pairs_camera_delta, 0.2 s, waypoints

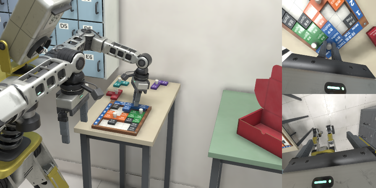R -189 98 1119, -2 89 45, -29 43 -86, 110. L -25 40 1811, -18 89 41, -26 -44 86, 16. Base. Camera 1709, 2 -89 -45

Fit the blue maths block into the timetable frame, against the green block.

L: position x=+0 y=+2 z=+1 rotation rx=+0.0 ry=+0.2 rz=+0.1 grip=-16
